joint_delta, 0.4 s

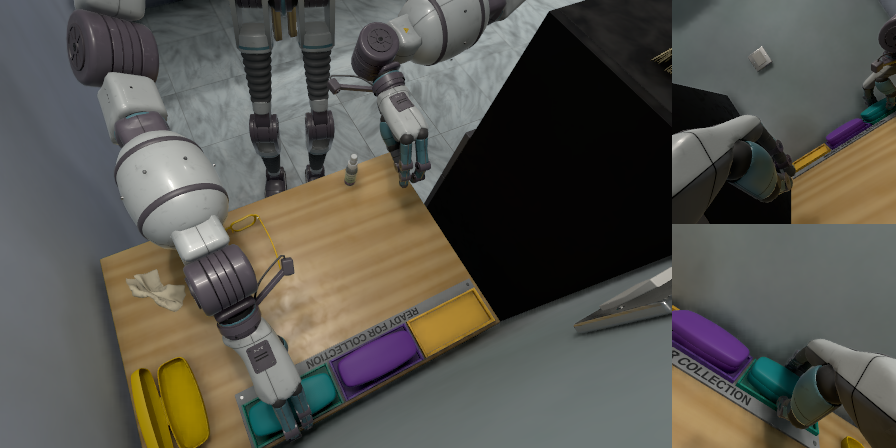R joints 50 13 -43 59 26 -38 11, 886 -50 36, 20 7 -98, 92 33 21, 55, tips 22 54 149, 31 130 153, 6 128 155. L joints 24 51 -62 126 -36 -84 92, 529 222 135, 54 18 -82, -78 -27 -57, 0, tips 21 -50 153, 34 -63 155, 9 -63 154. Torso joints 562. Base. Camera 908 -6 743, -42 10 -90, 11 99 6

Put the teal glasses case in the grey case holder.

R499500500498498503500499t501497500i500499500m500499500 Lt500498500i500501500m500501500 B500500500
